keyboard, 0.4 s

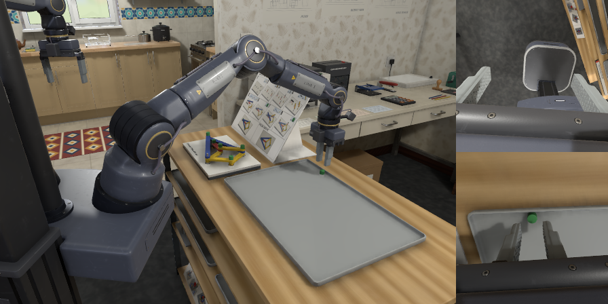R 311 477 941, -1 100 0, 45 0 -89, 29. L -533 209 1032, 0 100 0, 99 0 -14, 110. Base. Camera 536, -1 42 91, 100 2 0

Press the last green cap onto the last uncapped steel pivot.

R> d2 f9 e2
